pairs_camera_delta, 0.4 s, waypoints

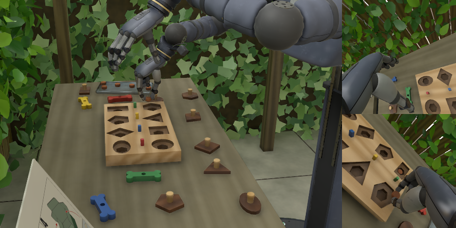R -76 -59 1449, -1 92 40, -93 14 -35, 6, tips 15 32 124, 15 61 125, 7 45 63, -10 42 57, -22 42 51. L -89 -131 1097, -1 92 40, 92 -15 37, 96, tips 15 12 123, 21 -106 124, 4 -106 125, -13 -107 122, -28 -104 102. Base. Camera 594, 1 -92 -40

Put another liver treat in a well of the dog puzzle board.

R: position x=+12 y=+28 z=-11 rotation rx=+0.0 ry=-1.5 rz=-0.8 grip=-6 thumb thumb_x=+1 thumb_y=+12 thumb_z=-4 index index_x=+2 index_y=-12 index_z=-4 middle middle_x=+0 middle_y=-1 middle_z=+1 ring ring_x=-1 ring_y=+1 ring_z=-1 little little_x=+1 little_y=-1 little_z=+0 | L: position x=+0 y=+0 z=+0 | base forward=+0 left=+0 turn_left=+0.0
